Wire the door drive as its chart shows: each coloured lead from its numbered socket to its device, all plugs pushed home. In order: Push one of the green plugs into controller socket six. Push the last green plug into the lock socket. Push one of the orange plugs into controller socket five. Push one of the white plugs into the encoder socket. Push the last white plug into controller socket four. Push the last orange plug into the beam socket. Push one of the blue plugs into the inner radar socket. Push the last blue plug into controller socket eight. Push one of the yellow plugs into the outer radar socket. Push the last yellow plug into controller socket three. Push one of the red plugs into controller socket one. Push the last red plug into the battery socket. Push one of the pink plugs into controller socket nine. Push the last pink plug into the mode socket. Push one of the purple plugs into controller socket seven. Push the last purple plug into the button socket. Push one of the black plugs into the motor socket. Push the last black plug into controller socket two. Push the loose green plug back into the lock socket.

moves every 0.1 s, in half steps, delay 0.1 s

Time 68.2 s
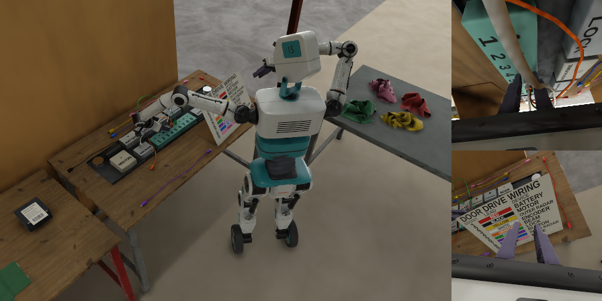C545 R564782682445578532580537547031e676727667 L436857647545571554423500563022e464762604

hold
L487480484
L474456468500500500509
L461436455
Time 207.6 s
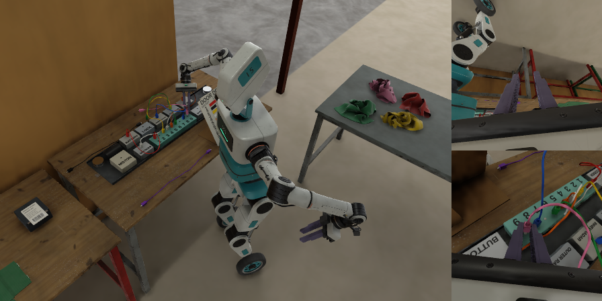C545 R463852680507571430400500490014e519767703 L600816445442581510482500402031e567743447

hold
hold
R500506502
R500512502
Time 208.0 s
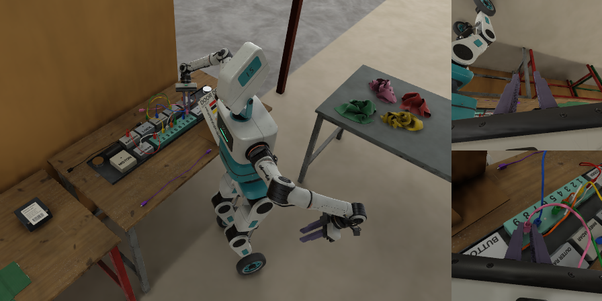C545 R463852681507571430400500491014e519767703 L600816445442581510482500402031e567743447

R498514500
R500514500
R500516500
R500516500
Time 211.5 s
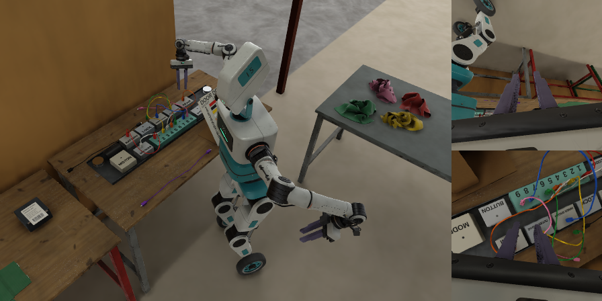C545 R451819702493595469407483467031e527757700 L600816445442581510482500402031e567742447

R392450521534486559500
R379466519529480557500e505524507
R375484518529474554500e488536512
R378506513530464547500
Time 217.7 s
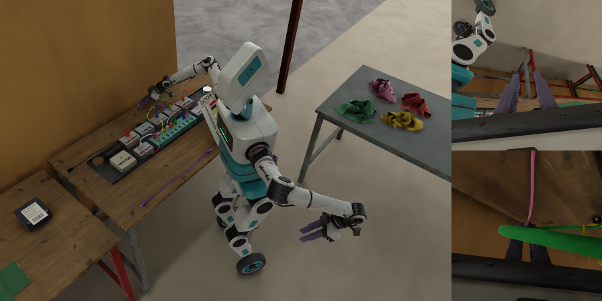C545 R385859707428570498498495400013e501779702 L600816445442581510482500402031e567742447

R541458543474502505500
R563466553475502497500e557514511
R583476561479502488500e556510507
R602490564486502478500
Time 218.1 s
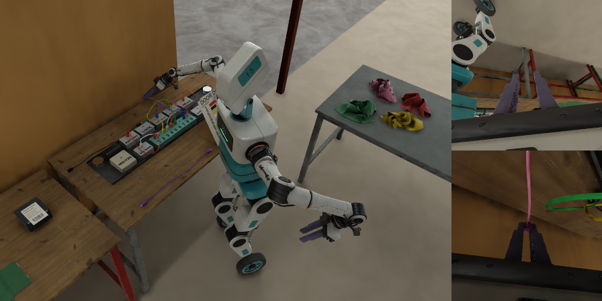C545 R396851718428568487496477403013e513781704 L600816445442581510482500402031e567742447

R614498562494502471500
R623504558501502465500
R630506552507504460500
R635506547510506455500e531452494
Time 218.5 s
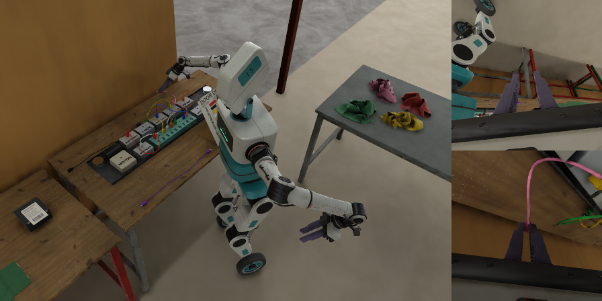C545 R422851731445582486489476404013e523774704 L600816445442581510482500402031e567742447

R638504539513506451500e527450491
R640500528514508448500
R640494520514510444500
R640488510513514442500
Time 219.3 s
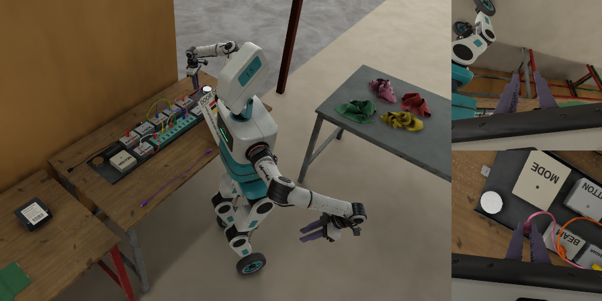C545 R481845736521598504464512408013e525749698 L600816445442581510482500402031e567742447

R562462443478516437500
R538484462465502448500
R522510486458488459500
R513536502466484474500
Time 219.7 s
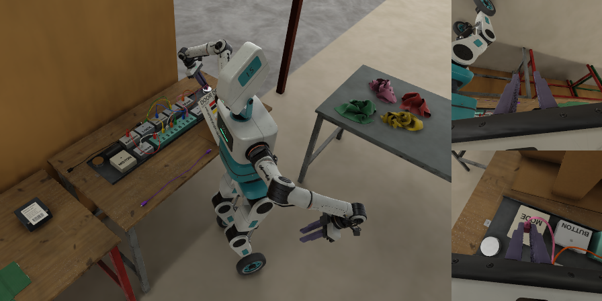C545 R493839727559579485463509408013e508757700 L600816445442581511482500402031e567742447

R508552509481486485500
R505552507
R503544504
R500526502
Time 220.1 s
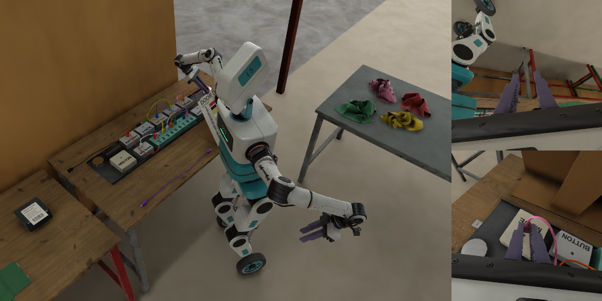C545 R495850728568570479471500404013e500767701 L600816445442581511482500402031e567742447

R498508500500500500500
hold
R500500500
hold
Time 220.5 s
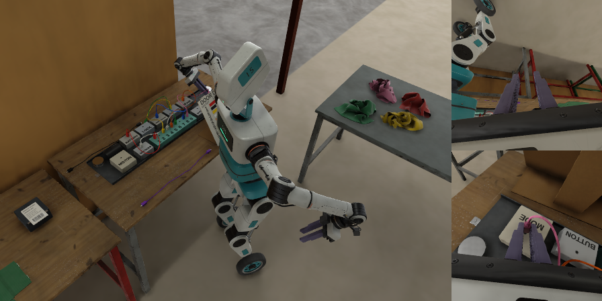C545 R494852728568571479471500404013e500768701 L600816445442581510482500402031e567742447

R500506500
R500512500
R500516500
R500514500
R500514500
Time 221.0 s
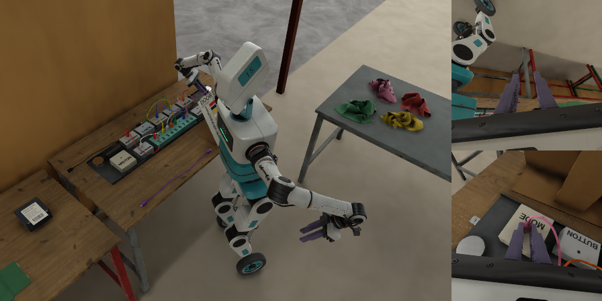C545 R495854728568570479471500404013e499769701 L600816445442581510482500402031e567742447

R500518500
hold
hold
R500510500
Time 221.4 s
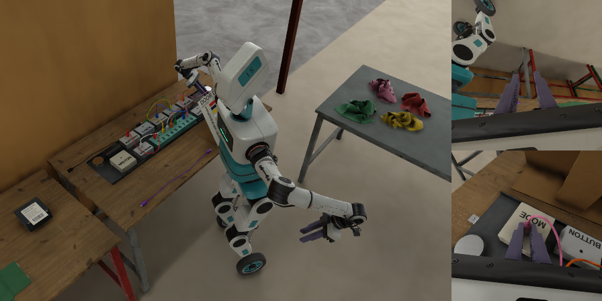C545 R495856728568570479470500404013e498770701 L600816445442581511482500402031e567742447

hold
R500510500
R500518500
R500524500
R500524500
hold
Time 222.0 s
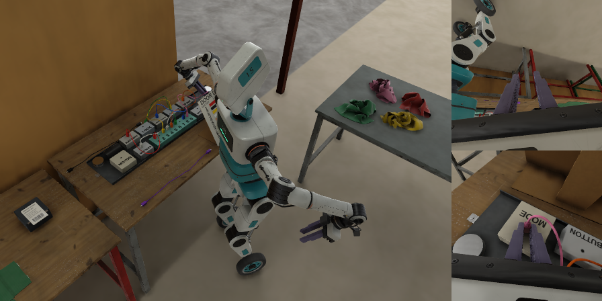C545 R495857728569570479470500404013e497772701 L600816445442581511482500402031e567742447

R500514500
R500506500
R500504500
hold
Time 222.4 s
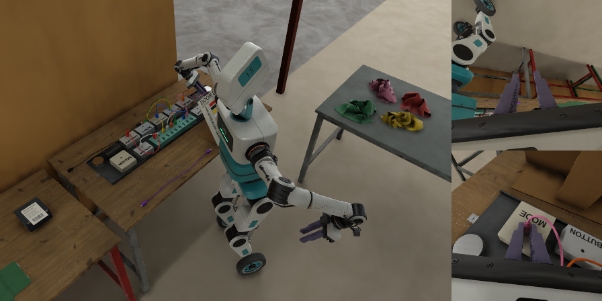C545 R495857728568570479471500404013e498771701 L600816445442581511482500402031e567742447

hold
R500504500500500502510
R500504500500500502509
hold
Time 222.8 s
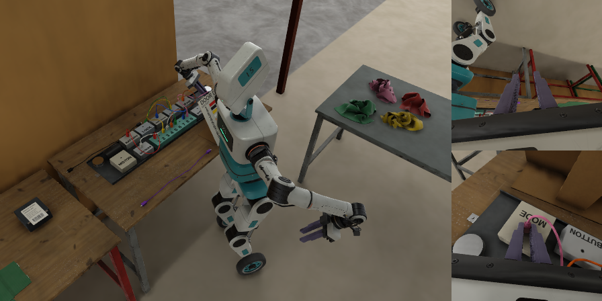C545 R495857728568570479471500404013e498771701 L600816445442581510482500402031e567742447

hold
hold
hold
hold
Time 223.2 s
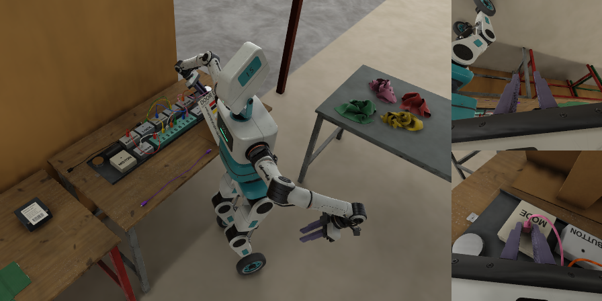C545 R495857728568571479471500404022e498771701 L600816445442581510482500402031e567742447

hold
hold
R485476505
R469452510500498502513
R456438517507492513500
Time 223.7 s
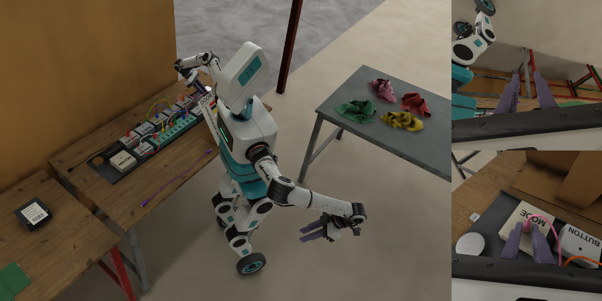C545 R491852729567571480471500404022e498770701 L600816446442581510482500402031e567742447

R445434523516484528500e543450502
R437434524520478541500
R431436522521474547500
R424434519524470550500
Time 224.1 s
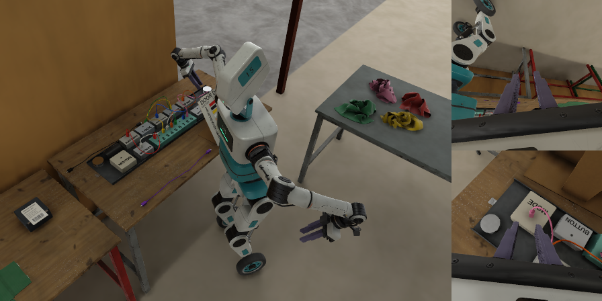C545 R478838734546589500486508401035e510757700 L600816445442581510482500402031e567742447

R417434514522466553500
R414434507518462553500
R409432495517458554500
R406432479512454551500e570506495
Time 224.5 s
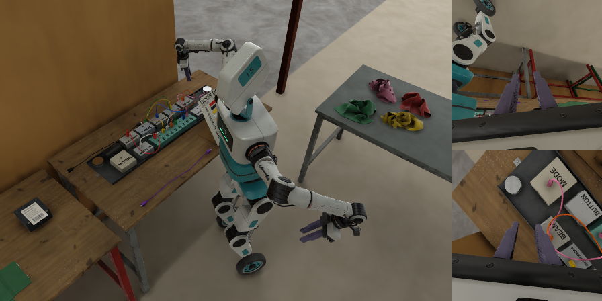C545 R459823736504597523509522403035e527748697 L600816445442581510482499402031e567742447

R407432463505450548500e557522501
R412436446496448542500
R418440426486446535500
R425446409479446529500
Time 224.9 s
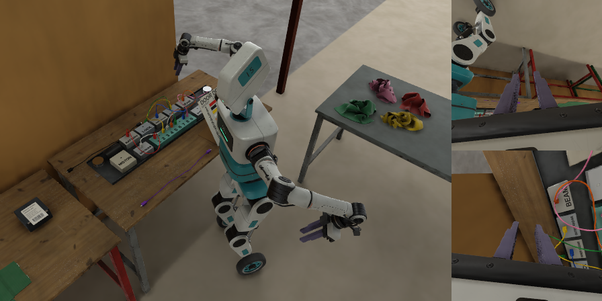C545 R439808724465593514538528412035e536754698 L600816445442581510482500402031e567742447

R435452396474448523500
R447458386467450519500
R458464376462450513500
R469470370460452512500
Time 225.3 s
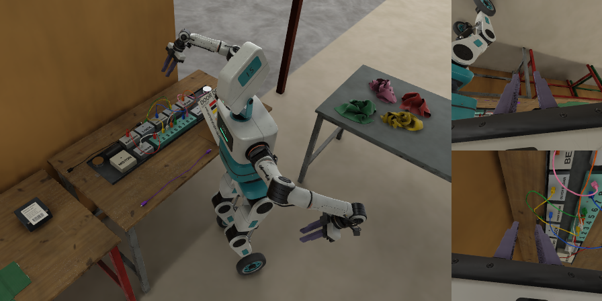C545 R427798699454585477566516427035e529763702 L600816445442581511482500402031e567742447

R476476366458456512500
R486482362458460512500
R491486361460462512500
R496490362461466512500
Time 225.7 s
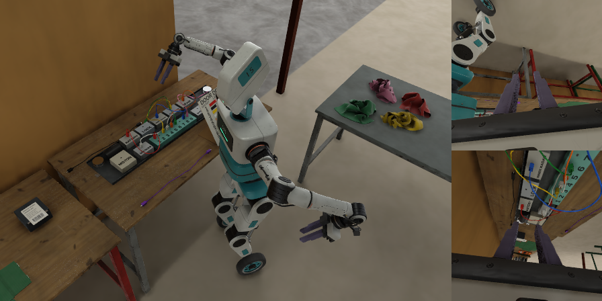C545 R424794669460568439586504448035e522771704 L600816445442581511482500402031e567742447

R500494364462468513500
R505500367466470515500e484530503
R507504370468474514500e480526502
R510508372472478514500e482522501
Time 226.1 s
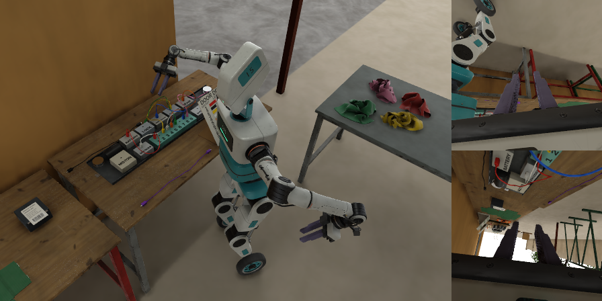C545 R424793639471545416595503468035e518777704 L600816445442581510482500402031e567742447

R510514374474482513500e478516500
R511520378478484514500e471514499
R511526380482488514500e465514499
R512530382486492511500
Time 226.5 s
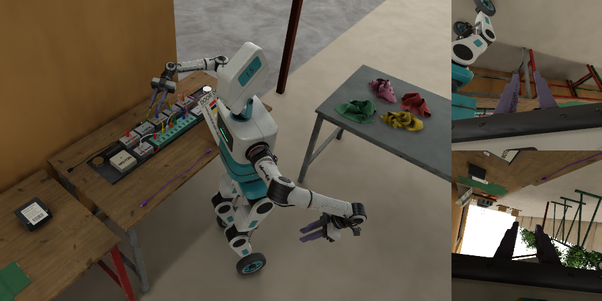C545 R427797612478528406598509480035e511780704 L600816445442581510482500402031e567743447

R512534384490494510500
R511540388492498510500
R509546390495502507500
R508554393501506504500
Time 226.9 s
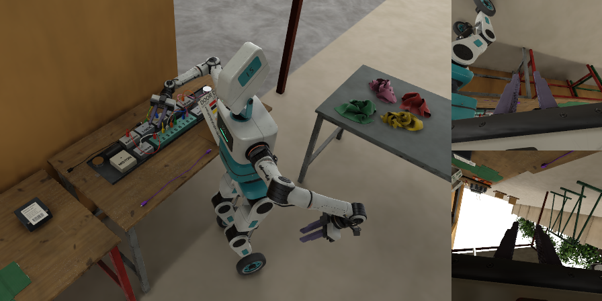C545 R429805586479520404597514481035e498781702 L600816445442581510482500402031e567743447

R507558397502510502500
R503564402506512497500
R502570404509514494500
R498572407513516491500
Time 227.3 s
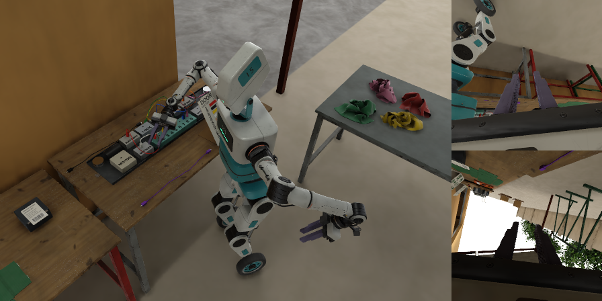C545 R430818564472523407596513474035e479784693 L600816446442581510482500402031e567743447

R497576411516518489500
R492584416520518486500e393484399
R490590416523518481500e400492385
R489594421524516479500e412488372 Le502496502
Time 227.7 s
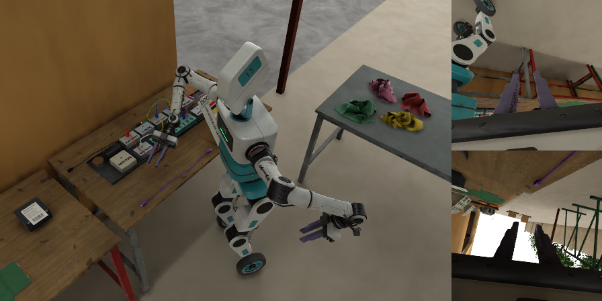C545 R429835544464539415593507464035e456781671 L600816445442581510482500402031e567742447

R488592425524514479500e429484367
R485584436521510482500e450488379
R488574447517506484500e468496398
R486560460512504489500
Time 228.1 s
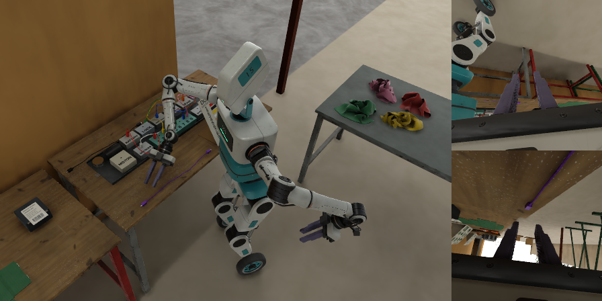C545 R426854530465556425591500458035e444779646 L600816445442581510482500402031e567742447

R488542470
R493522483
hold
hold
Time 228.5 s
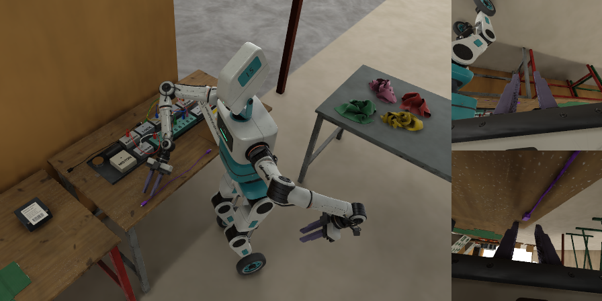C545 R424860525465559427590500457035e443782639 L600816445442581510482500402031e567742447

hold
R491514483500506500500
R484530469500512500500
R486534468500512500500
R488530478500510500500
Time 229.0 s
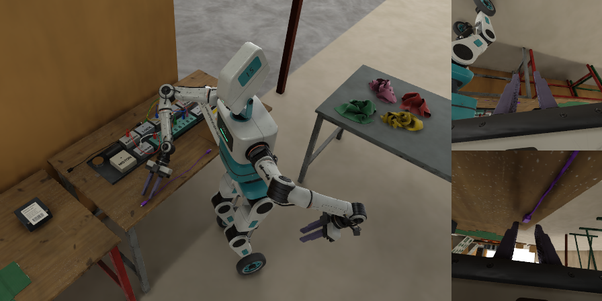C545 R422864521462559429588500452035e442787633 L600816445442581510482500402031e567742447

R493524485500506500500
R497520493500504500500
R497512496
hold
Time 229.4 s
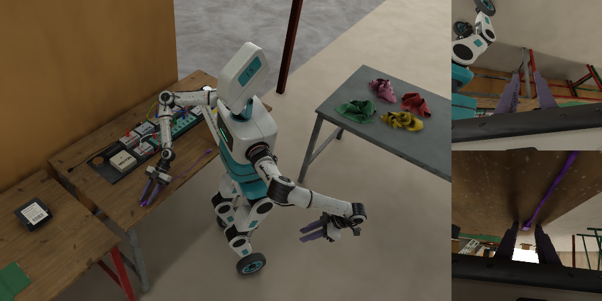C545 R421869518458559431586500448035e443791630 L600816445442581510482500402031e567742447

R500502500
R500502500500500500465
hold
hold
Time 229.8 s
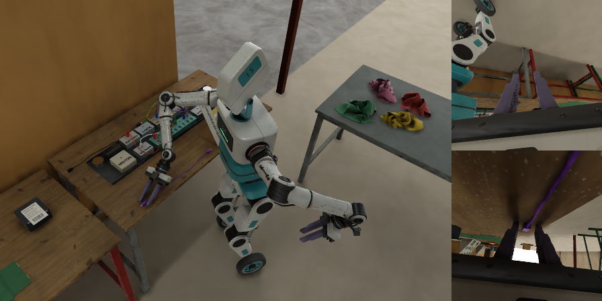C545 R420869518458559431585500448032e443791630 L600816445442581510482500402031e567742447

hold
hold
hold
hold
hold
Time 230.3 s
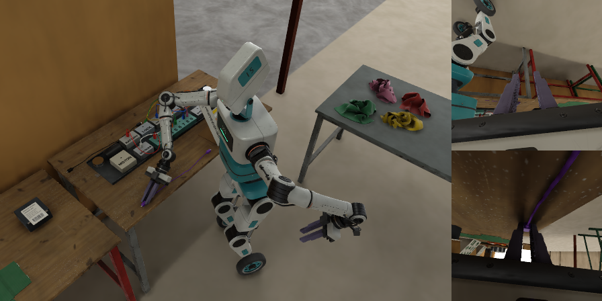C545 R420869518458559431585500448014e443791630 L600816446442581510482500402031e567742447

R500474500
R498442500496502501500
R486408503486510501500
R477388507476520501500
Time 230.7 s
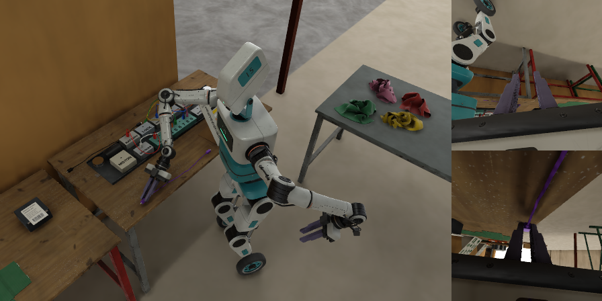C545 R419857519456555430584498445014e442785633 L600816445442581510482500402031e567742447

R471376510467530498500
R469372510460536495500
R467374510457538490500
R469374510457538486500
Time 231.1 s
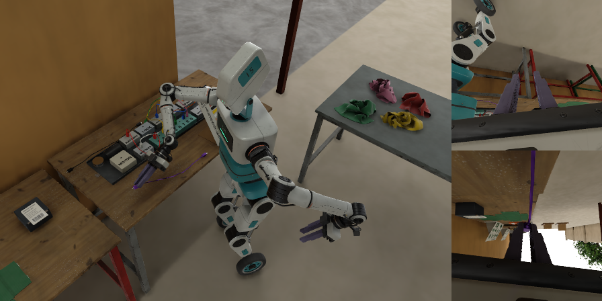C545 R413830521440538430567476430014e443785640 L600816445442581510482500402031e567742447

R471376510456538484500e499488496
R474380511457538480500
R476382515459534477500
R479384520461532475500
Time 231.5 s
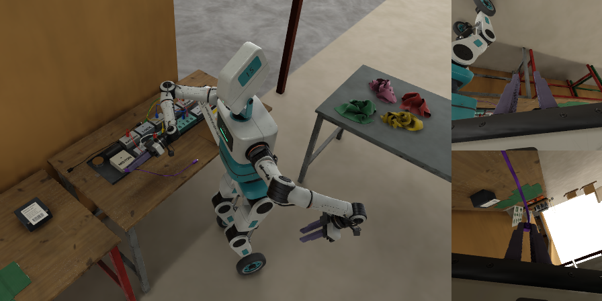C545 R407803524426528438540444427014e443781640 L600816445442581510482500402031e567742447

R485388529463532475500
R491392538466530474500
R499402549468528472500
R506412562468526472500
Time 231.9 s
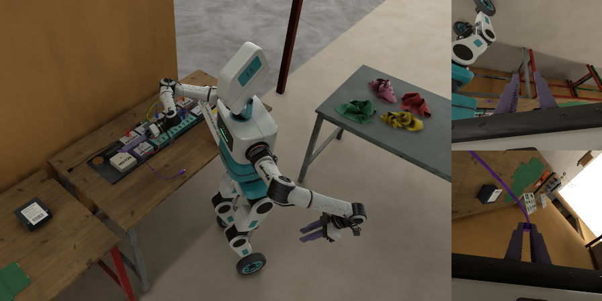C545 R405779532419529448510421440014e443774639 L600816445442581510482500402031e567742447

R515428577470522473500e511468537
R525444589475518474500
R533460597479514476500
R538476603483510477500
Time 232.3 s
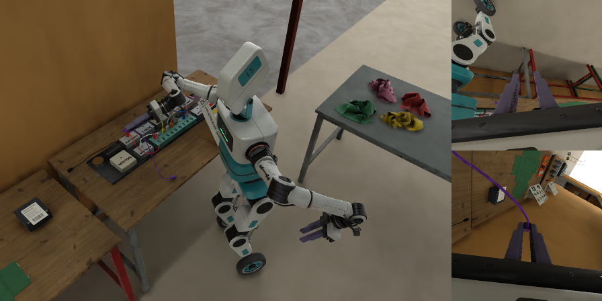C545 R411766551419535453486411457014e447769650 L600816445442581511482500402031e567742447

R541490604487506476500
R541502606489500476500
R541514604493494475500
R542524600495490473500
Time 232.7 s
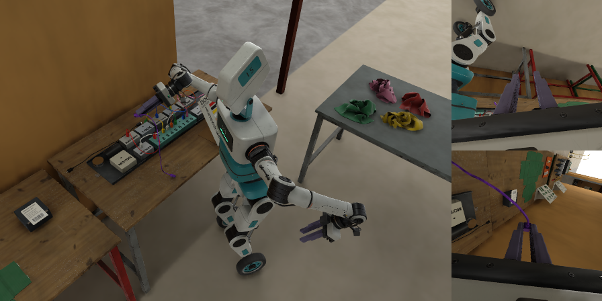C545 R420766574426545450469411465014e457772672 L600816445442581511482500402031e567742447

R541532596497486472500
R541538594500484469500
R538542592502482467500
R536546591501478465500
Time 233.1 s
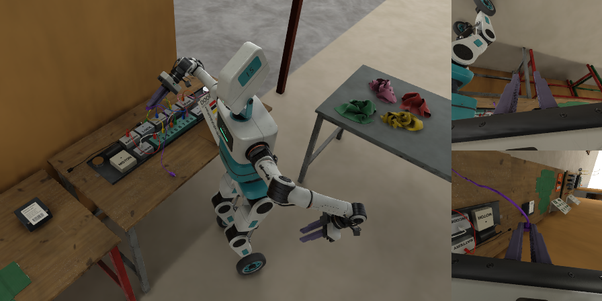C545 R429774595444559443454420462014e480777694 L600816446442581511482500402031e567742447

R534548593503478463500
R535548595505478462500
R535550599508478460500e546502516
R536550603510478457500
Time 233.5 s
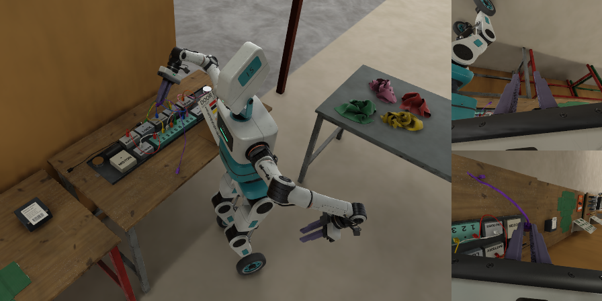C545 R436784617473573437441436451014e499778702 L600816445442581510482500402031e567742447

R535552605512478459500
R535552605514480459500
R532552602517482462500
R526552593518484466500
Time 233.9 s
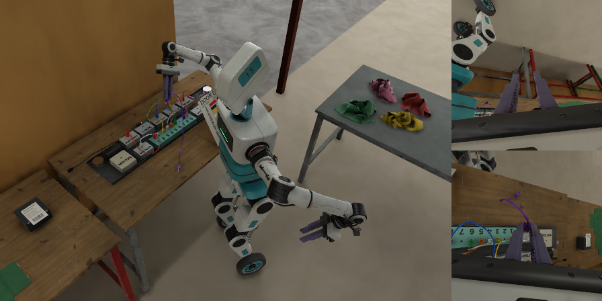C545 R444795640505581442434459437014e501777702 L600816445442581511482500402031e567742447

R521548575515488471500
R518542560512490477500
R514540552513492481500
R514544550511492482500e497484496
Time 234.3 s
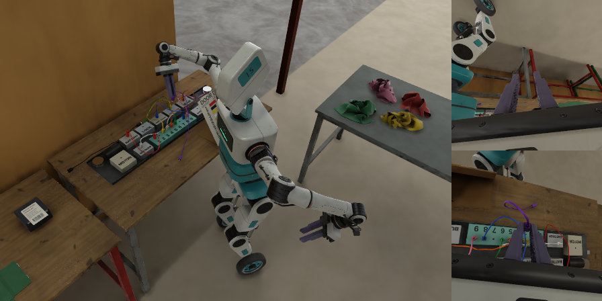C545 R448804654524583450433477429014e499777702 L600816445442581511482500402031e567742447

R513548548511492482500e504468497
R513554546511494482500e497472496
R510574543511494482500e491488496
R510598539511494484500
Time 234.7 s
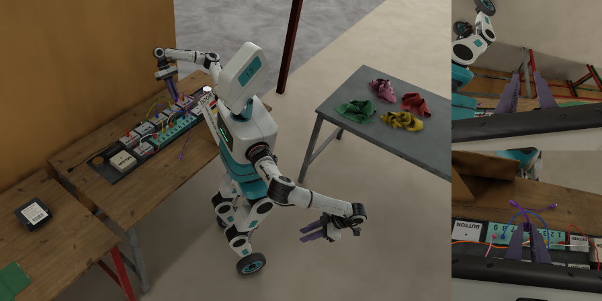C545 R451817664539582458435492425014e498772701 L600816445442581510482500402031e567742447

R509610525508494488500
R504610511507496493500
R501598504
R500584500
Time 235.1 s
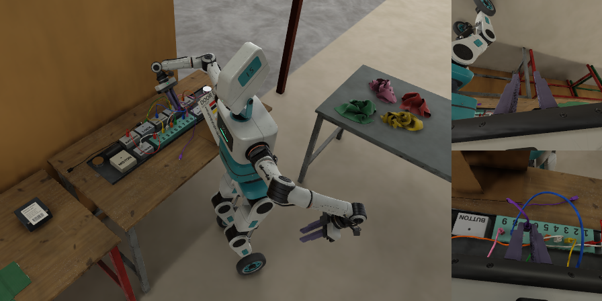C545 R452840668546580463437500422014e495775700 L600816445442581510482500402031e567742447

R500564500
R500546500
R500524500
R500508500
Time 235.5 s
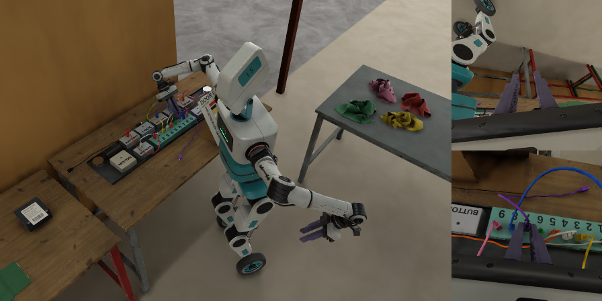C545 R452851668546581463437500422014e493777700 L600816445442581510482500402031e567742447

hold
hold
hold
R500506500
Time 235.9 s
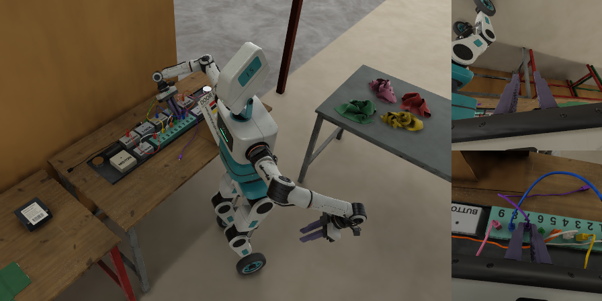C545 R452851668546581463437500423014e493777700 L600816445442581510482500402031e567742447

R500512498
R500516498
R500514500
R500516500
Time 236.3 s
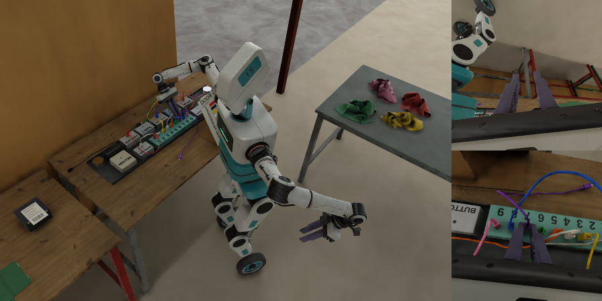C545 R452854668546581463437500422014e493777700 L600816445442581510482500402031e567742447

R500518500
R500516500
R500512500
hold
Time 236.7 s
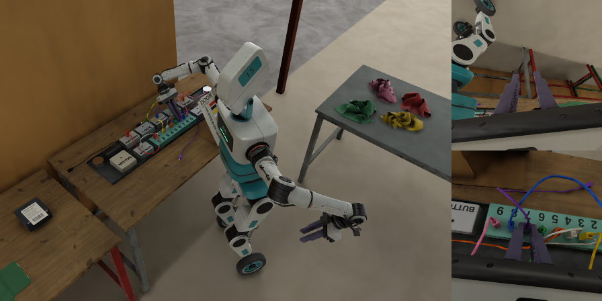C545 R452855668546580462437500423014e492778699 L600816445442581511482500402031e567742447

hold
R500518500
R500524500
R500524500
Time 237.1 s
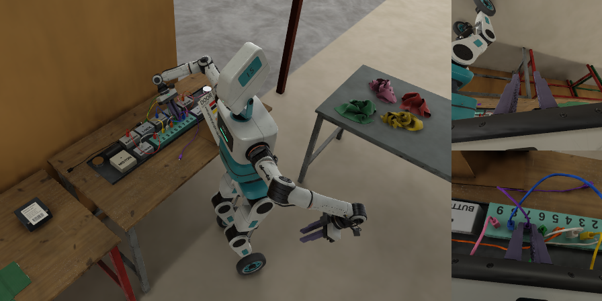C545 R452856668546580462437500423014e492779699 L600816445442581511482500402031e567742447

hold
R500514500
R500508500
R500506500
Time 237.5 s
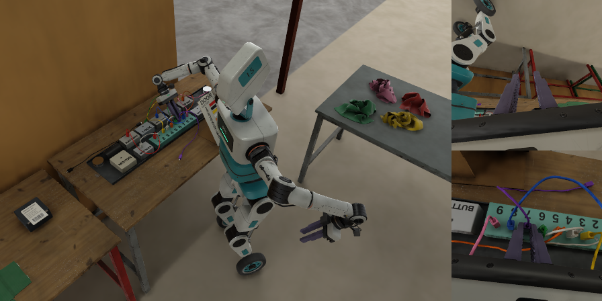C545 R452856668546580462437500423014e492779699 L600816445442581511482500402031e567742447

hold
hold
R500506500500500502510
R500506500500500502508
hold
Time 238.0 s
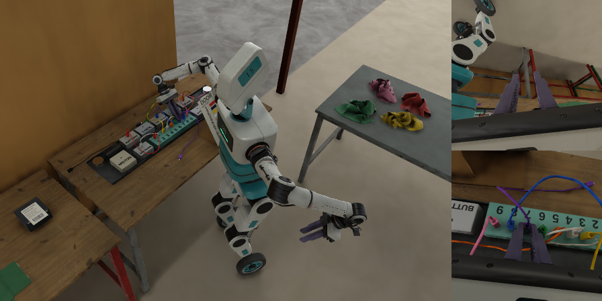C545 R452856668546581462437500423015e492778699 L600816445442581510482500402031e567742447

hold
hold
hold
hold
